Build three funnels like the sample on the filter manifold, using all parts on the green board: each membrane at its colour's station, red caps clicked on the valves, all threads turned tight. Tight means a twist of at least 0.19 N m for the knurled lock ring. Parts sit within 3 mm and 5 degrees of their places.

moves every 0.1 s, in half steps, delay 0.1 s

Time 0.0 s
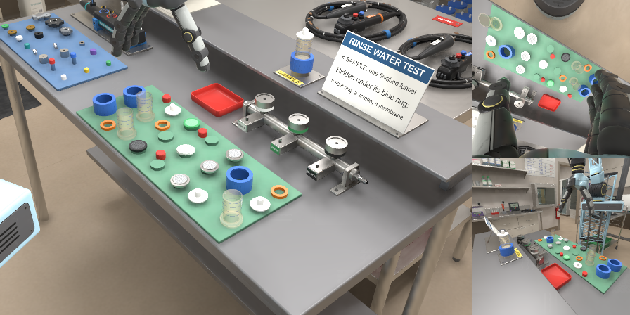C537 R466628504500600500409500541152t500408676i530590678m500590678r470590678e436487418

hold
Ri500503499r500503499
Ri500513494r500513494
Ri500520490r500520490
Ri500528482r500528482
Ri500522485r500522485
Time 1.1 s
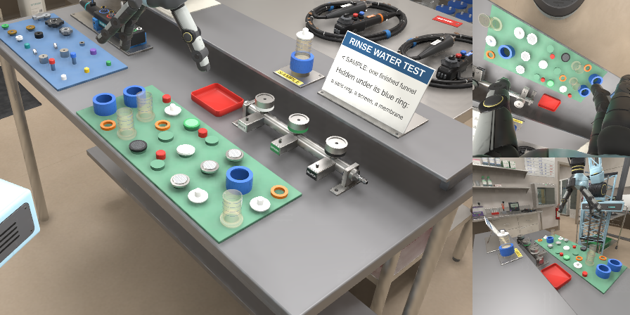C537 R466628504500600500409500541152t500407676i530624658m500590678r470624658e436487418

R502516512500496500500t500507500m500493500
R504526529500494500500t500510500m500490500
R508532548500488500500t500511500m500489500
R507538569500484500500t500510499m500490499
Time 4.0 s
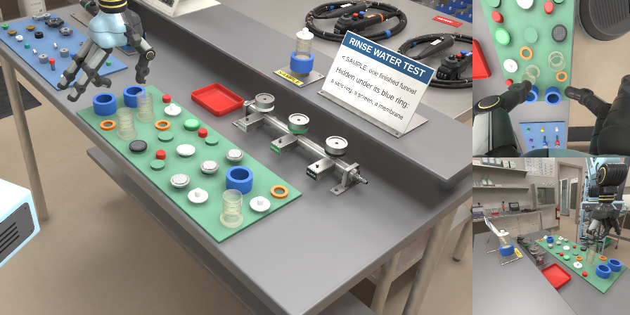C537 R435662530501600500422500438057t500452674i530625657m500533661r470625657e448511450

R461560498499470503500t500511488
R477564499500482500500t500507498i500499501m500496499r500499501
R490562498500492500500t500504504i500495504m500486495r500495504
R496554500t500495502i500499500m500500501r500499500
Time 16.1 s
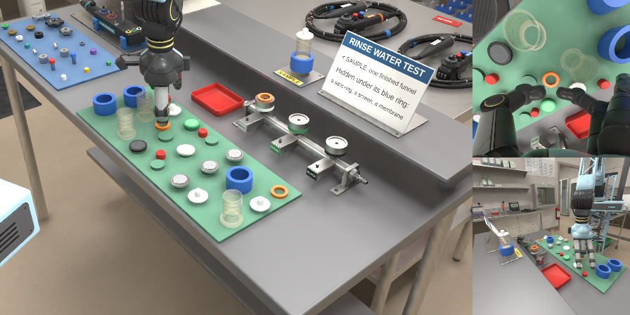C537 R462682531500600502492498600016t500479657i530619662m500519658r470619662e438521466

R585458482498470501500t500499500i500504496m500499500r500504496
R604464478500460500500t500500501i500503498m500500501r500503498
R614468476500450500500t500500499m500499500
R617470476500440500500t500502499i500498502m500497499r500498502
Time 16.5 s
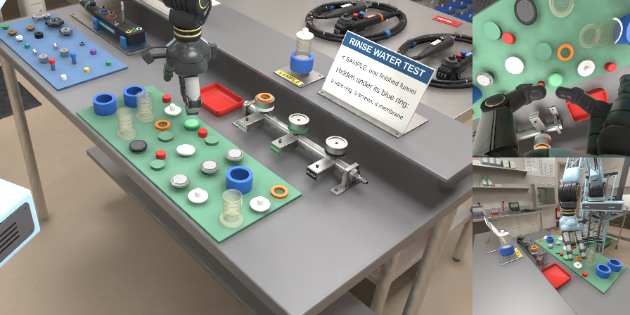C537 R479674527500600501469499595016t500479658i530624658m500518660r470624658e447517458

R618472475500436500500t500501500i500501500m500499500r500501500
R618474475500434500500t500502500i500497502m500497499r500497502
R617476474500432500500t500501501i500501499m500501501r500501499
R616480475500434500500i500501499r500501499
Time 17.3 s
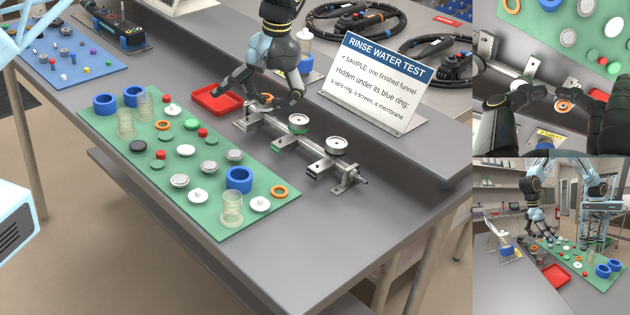C537 R526664516499600500407499537013t500481658i530621660m500517660r470621660e478525437

R576502485502474499500
R547510491500482500500i500504496
R524516494
R508518498499496498500
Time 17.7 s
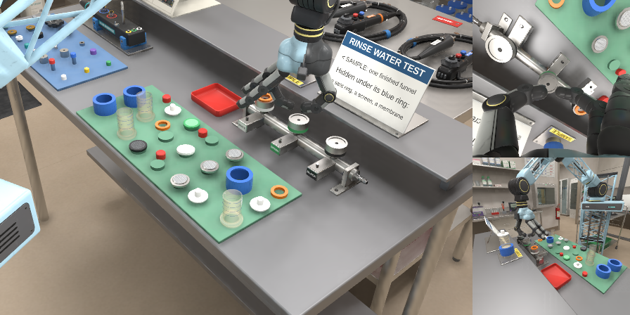C537 R539665513498600500402498520013t500481658i530622660m500517660r470623658e487532432

R503514501
R500508500
hold
hold
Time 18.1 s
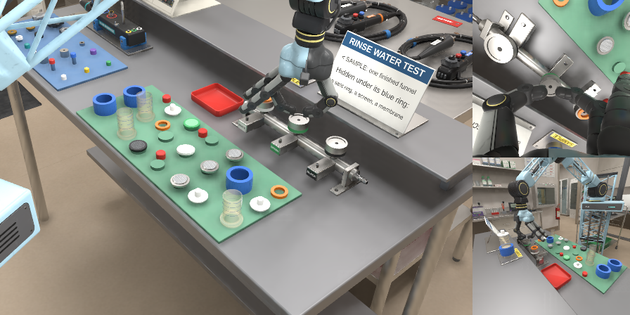C537 R540668513499600500402499519013t500481658i530622660m500517660r470623658e488534433

hold
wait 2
R489502501500504500500t500497500m500503500
R475506504500510500500t500493500m500507500
R449508511500518500500t500490500m500510500
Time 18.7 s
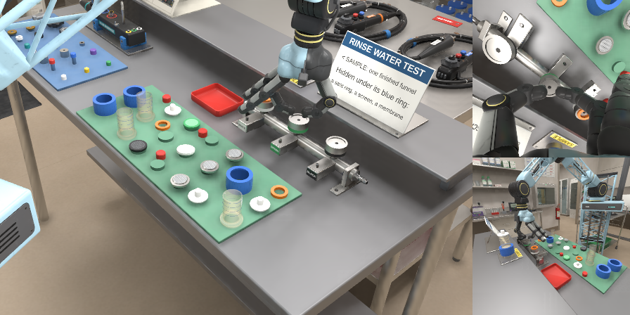C537 R539668513499600500402499521015t500480658i530622660m500518660r470623658e488534433

R428508518500528500500t500491500m500509500
R405508521500538500500
R391512522500548500500
R383512524500558500500
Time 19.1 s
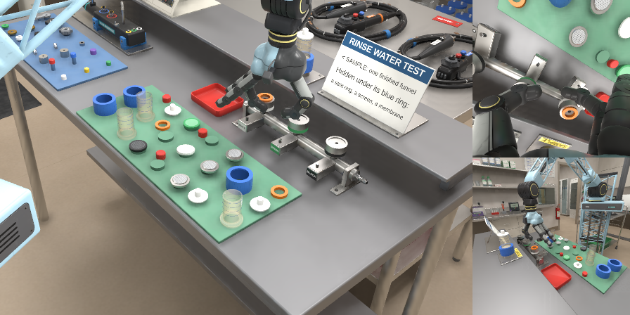C537 R524670517499600500409499542033t500471658i530622660m500528660r470623658e481529438

R383514524500566500500
R383514526500570500500
R383516524498570501500
R383516524498570501500
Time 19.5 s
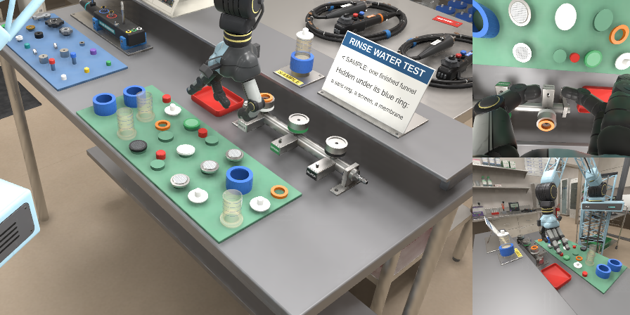C537 R500673522500600501437499578035t500470658i530622660m500528660r470624658e467523447

R383518524500568500500
R384518525500562500500
R386520524500554500500
R398522521500544500500
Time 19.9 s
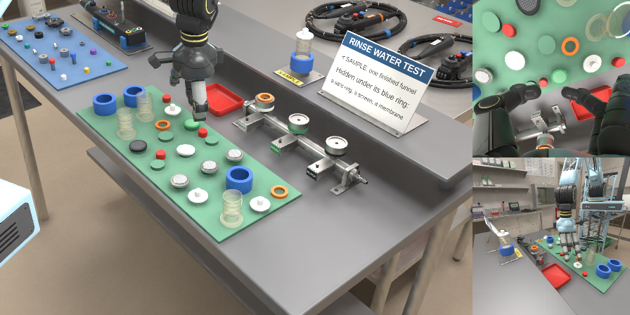C537 R477677528500600501478499598035t500470658i530622660m500528660r470624658e450519458

R412522518500534500500
R439520512501522502500
R462520509501514502500
R484520504
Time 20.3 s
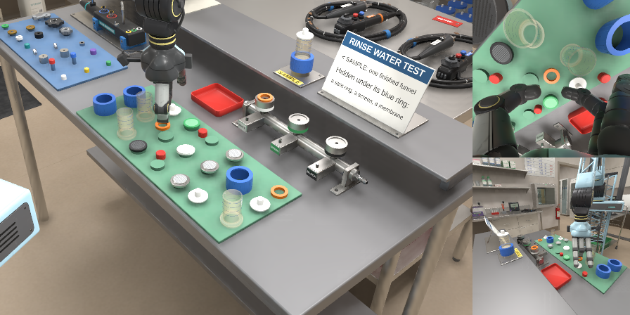C537 R461681531500600502501498600035t500470658i530622660m500528660r470624658e437519465

R494518501
R500510500500500500500
hold
hold
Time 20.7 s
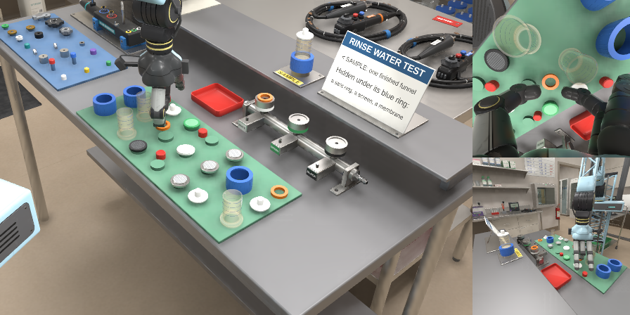C537 R460684532500600501502499600035t500470658i530622660m500528660r470624658e437522467

hold
R500500500500502500500
R499500498500508500500
R499500498500514500500
R500500500502522499500
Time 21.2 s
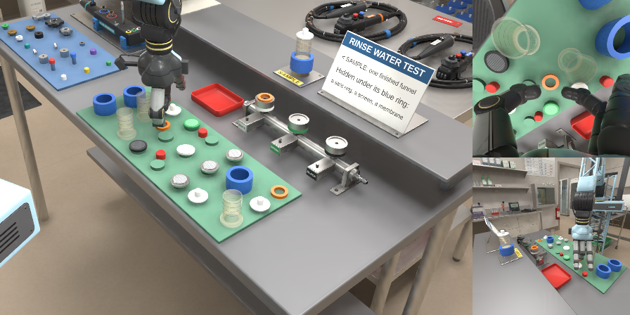C537 R460684532500600502506499600035t500470658i530622660m500528660r470624658e436521467

R502502499502530499500
R500502500502538499500
R499504498502540499500
R499502498502540499500
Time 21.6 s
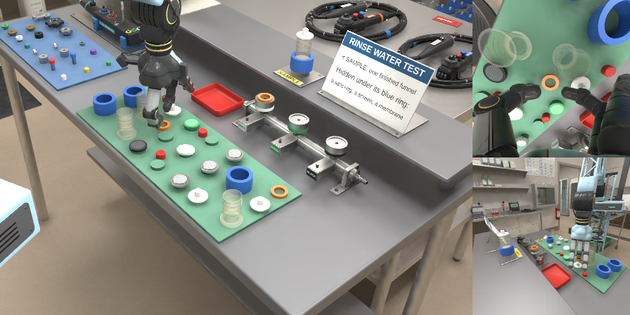C537 R460685532501600503528497596035t500470658i530622660m500528660r470624658e433521468

R499502498502536499500
R500502500502528499500
R500502500502518499500
R500500500500512500500
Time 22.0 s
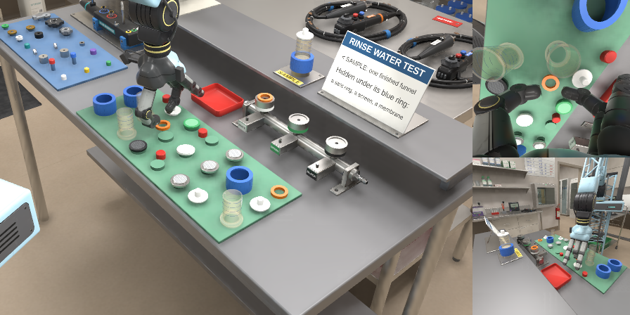C537 R460685531502600503549496587035t500470658i530622660m500528660r470624658e429521470

R500498500500506500500
hold
hold
R502516499
R502530499
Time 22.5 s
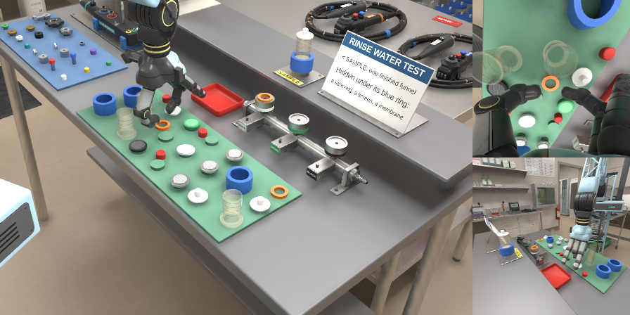C537 R460685531502600504552496585035t500470658i530622660m500528660r470624658e428521470

R500530500
R500518500t500504500i500503497m500498500r500501499
R499506498t500507500m500494500
R499504498m500491500
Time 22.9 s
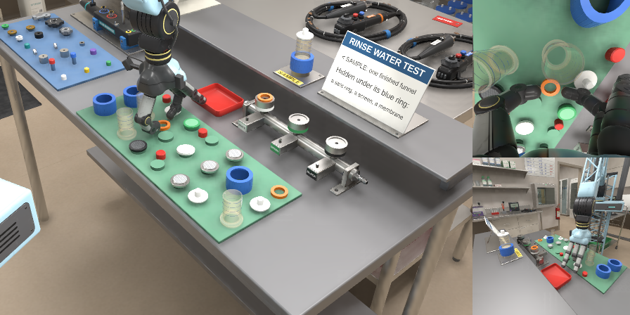C537 R460690531502600503552496585034t500470658i530622660m500528660r470623658e429525472

R500502500t500504500m500495500
Rt500498499m500499499
Rt500500498i500502498m500496497r500501499
Rt500501498i500498502m500495497r500496503
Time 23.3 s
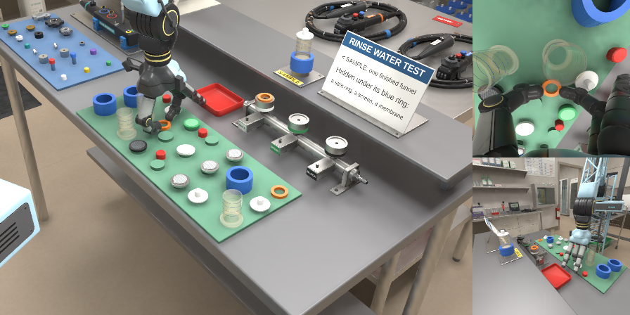C537 R460691531502600504552496585026t500474659i530621660m500524661r470623659e430525473

Ri500495504r500493505
R500494500t500503499i500494504r500493506
R500486500i500494504r500496503
R500472500i500494504e487482489
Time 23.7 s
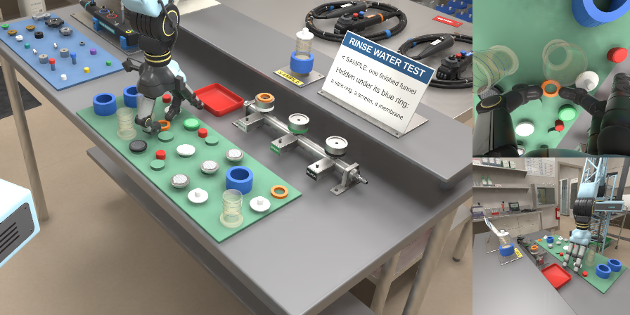C537 R460691531502600504552496585026t500473658i530616665m500523660r470613667e430525473

R502458499500498500500i500492505m500495499r500499501e486472482
R511450499500490500500i500492505r500498501
R527450495500480500500i500493504
R544454490500466500500t500504499i500494503m500495498r500499501
